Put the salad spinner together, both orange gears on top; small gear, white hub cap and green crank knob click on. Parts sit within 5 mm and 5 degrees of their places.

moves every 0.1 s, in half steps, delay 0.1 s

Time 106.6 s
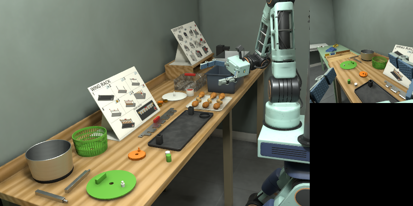C520 R550604604408507461461471587138e619526583

hold
R488500509
R468502523
R446502538
R433502549500500500460
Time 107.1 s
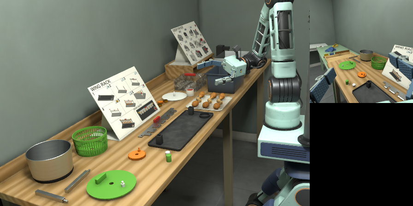C520 R545604607408507461460471587138e618526585

R437502545500502500460
R453500533500502500460
R471498522500502500460
R481498517500502500460
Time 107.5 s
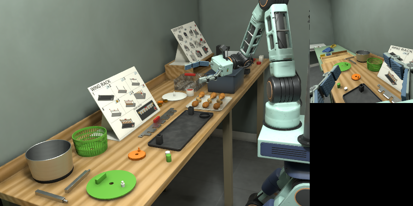C520 R533604616409507460460471587111e616529594

R487500511500502500460
R486500508500502500460
R490500506500500500461
R495500504
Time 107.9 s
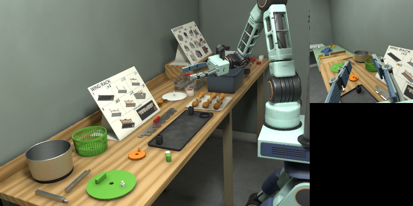C520 R530604618408507461461472587053e615530595

hold
hold
hold
B503502499
B512507495
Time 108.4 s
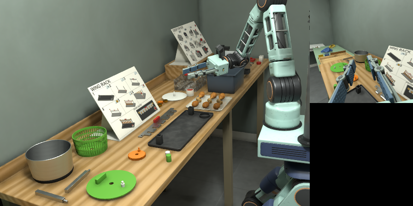C520 R530604618408507461460472587036e615530596

B524515490
B535521485
B544526482
B550529480
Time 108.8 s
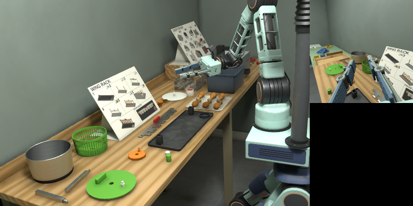C520 R516604621407507465464471589036e599530595

B552531479
B551531478
B547528480
B540524483
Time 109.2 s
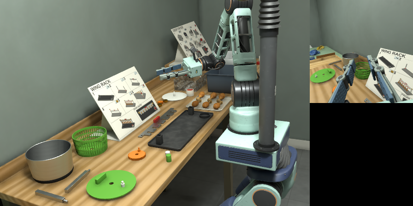C520 R496604624405507470469472591036e581530594

B532519487
B521513491
B510506496
hold
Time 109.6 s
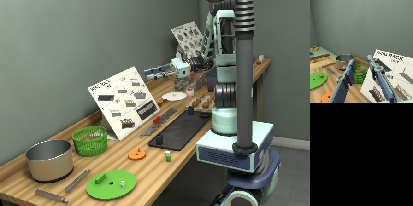C520 R484604627404507473472472592036e566530594

hold
hold
hold
hold
hold
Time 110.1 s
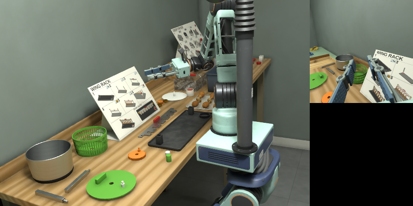C520 R485604627404507473472472592036e566530594

Re483498497
Re471498497
Re470498496
Re471500497
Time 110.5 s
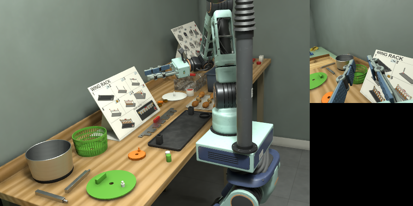C520 R484604627404507473472472592036e562530593

R500500500e470500496
Re471500497
Re471502497
Re470502496
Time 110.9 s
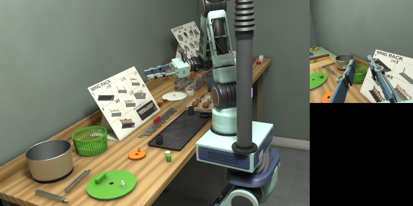C520 R484604627404507473472471592036e556530593

Re470502496
Re469502498
Re469504498
R488506500499506497500
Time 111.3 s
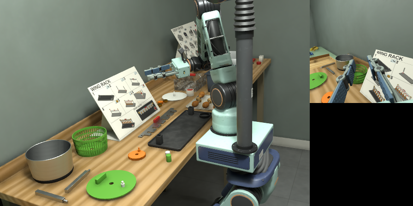C520 R484604627404507473472471592036e549530592

R468516503500514493500e488492477
R461520503499518490500
R461518503497520489500
R466514503497520489500
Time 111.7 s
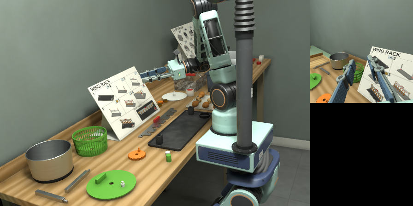C520 R478607628402512483481474594036e546529588

R467514502497518489500
R464514502497516489500
R466510503498516487500
R468506503496516486500
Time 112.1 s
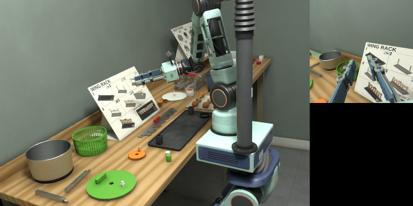C520 R470610629402520496491477597036e548527581

R468506500495516488500
R468506500496516486500
R468504500496514486500
R469500498495514488500
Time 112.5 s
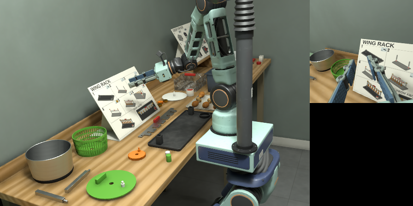C520 R463611629405529506501481598036e551524573

R467500497494514487500
R462502494491518483500
R449502492490522478500
R442504485489526475500
